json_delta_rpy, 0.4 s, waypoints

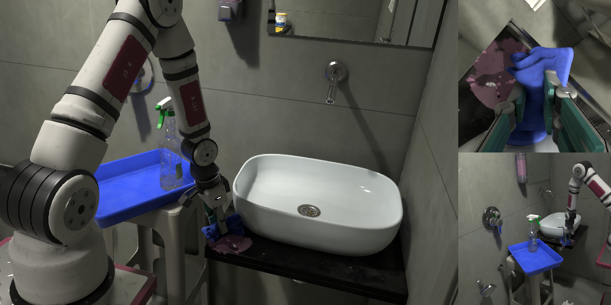R 728 -155 744, 19 -19 -96, 70 71 0, 18. Camera -118 -404 1382, 87 24 -43, 29 -96 5

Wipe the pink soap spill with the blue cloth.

{"arm": {"position": {"x": -32.6, "y": -19.4, "z": -0.2}, "rotation": {"roll": 0.3, "pitch": -0.4, "yaw": 10.4}, "grip": 0.09}}
